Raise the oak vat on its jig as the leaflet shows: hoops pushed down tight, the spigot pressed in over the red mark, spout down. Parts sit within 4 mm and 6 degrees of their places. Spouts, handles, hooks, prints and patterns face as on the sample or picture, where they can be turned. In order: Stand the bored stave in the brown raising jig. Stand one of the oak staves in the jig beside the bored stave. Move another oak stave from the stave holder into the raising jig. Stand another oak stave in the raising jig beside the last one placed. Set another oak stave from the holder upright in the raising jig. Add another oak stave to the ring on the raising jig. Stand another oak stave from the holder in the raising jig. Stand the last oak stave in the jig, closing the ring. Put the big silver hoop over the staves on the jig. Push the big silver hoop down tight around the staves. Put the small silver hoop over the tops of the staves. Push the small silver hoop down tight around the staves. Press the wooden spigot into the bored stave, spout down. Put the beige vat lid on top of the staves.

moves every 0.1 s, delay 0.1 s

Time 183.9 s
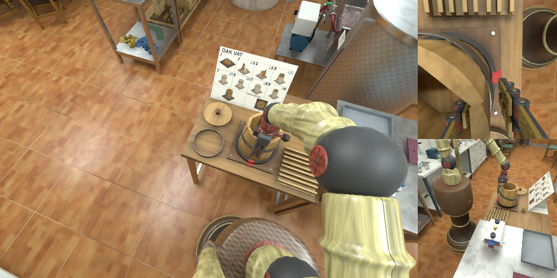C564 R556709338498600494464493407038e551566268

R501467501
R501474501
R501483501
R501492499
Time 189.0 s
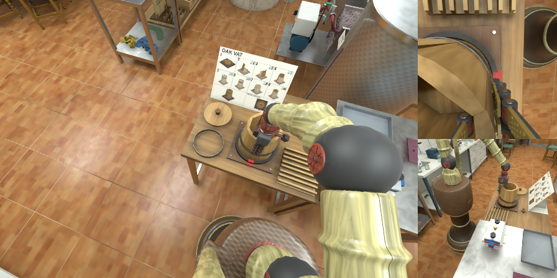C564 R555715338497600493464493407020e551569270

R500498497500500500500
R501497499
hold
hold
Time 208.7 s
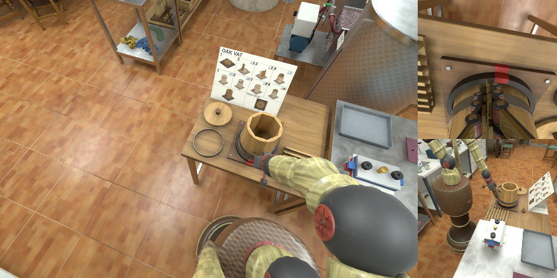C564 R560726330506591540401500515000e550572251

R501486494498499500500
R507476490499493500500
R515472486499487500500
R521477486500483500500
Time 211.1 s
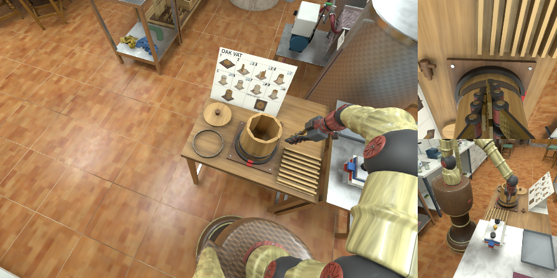C564 R596711351462592508479499402000e581579276

R495505521501481500500
R492505520501482500500
R492505519500483500500
R492504515500486500500
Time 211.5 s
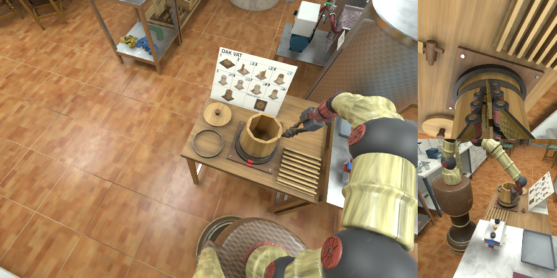C564 R593713360461592497506499400000e581587286

R494503510501490500500
R497500504501495500500
hold
R500498498
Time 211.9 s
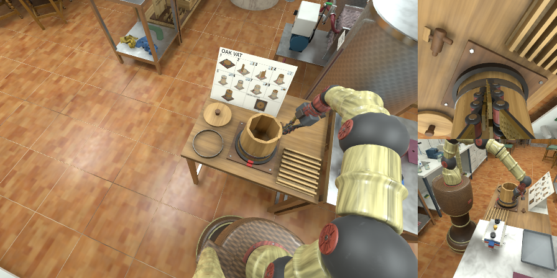C564 R592714363461592493516500401000e581589289

hold
hold
hold
R497506499
R494514498
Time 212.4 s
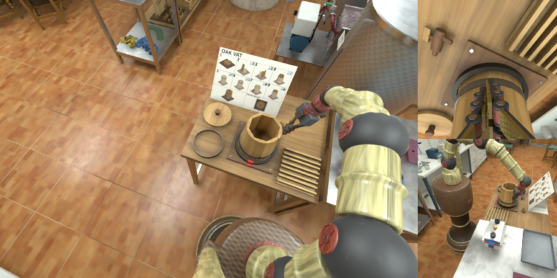C564 R591715363461592494516500401000e581590290

R495519498500499500500
R498517499
R500516499
R500515498
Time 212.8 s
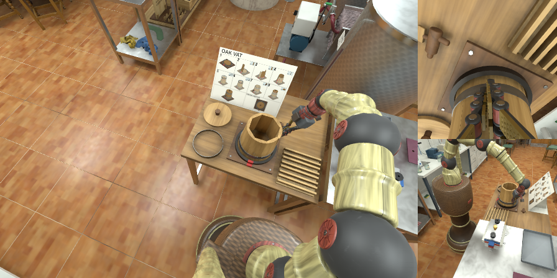C564 R590723363461592493516499401000e581595292

R500515498
R499514498
R499509498
hold
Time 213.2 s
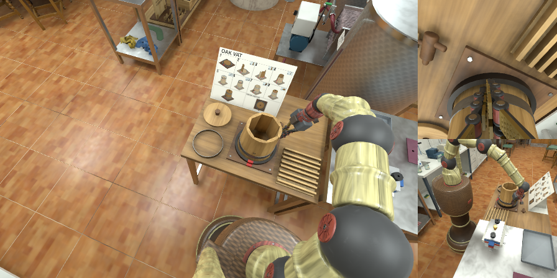C564 R590727364461592494516500401000e582598294

R498507497
hold
R498505497
R501496498
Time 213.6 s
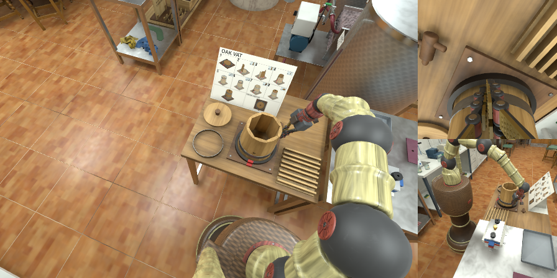C564 R590727364460592493517500401000e583598295

R505485501500501498500
R506477514499505494500
R504476528496508491500
R495484537494511488500
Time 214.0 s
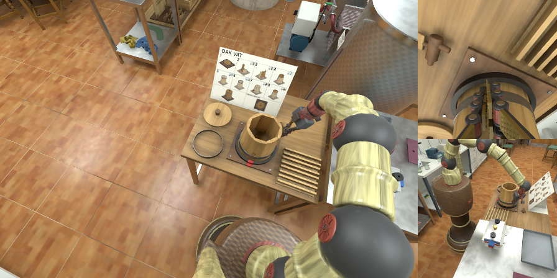C564 R592722367465593493512498401000e580595295

R487492540493513487500
R478495536494513487500
R471495530494513487500
R465494524495514486500
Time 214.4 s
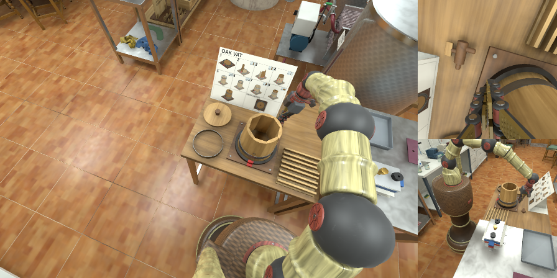C564 R586719383480597488493487401000e571598304

R461494520496514486500
R458494515497513486500
R457495509497513486500
R456495503497514486500e465511510
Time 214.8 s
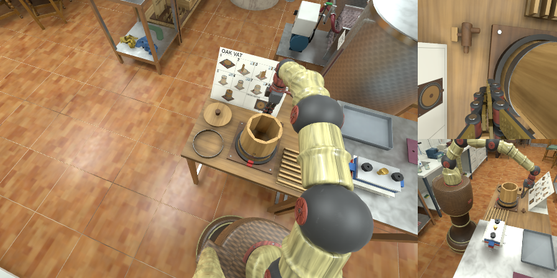C564 R570717391498599484471484406000e557599309

R456495497498514486500e465510507
R459495488498514486500e466506502
R462493482499513486500e468501499
R467494474499513486500e470500496
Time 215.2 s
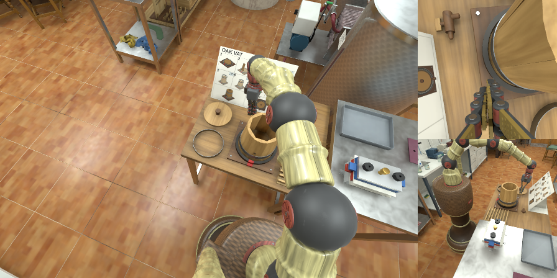C564 R552715389515597479450489414000e543598309

R472495471500512487500
R480496473500510489500
R487497479499507492500
R494498488499504496500
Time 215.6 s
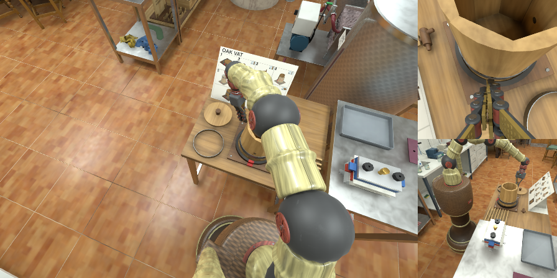C564 R542714379528593476436499423000e535595305

R499498495
hold
hold
R502506496
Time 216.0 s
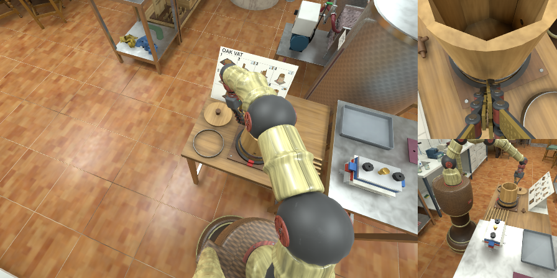C564 R541714377530592475435500424000e534595305

R504514494
R504519494
R502516497
R501516498
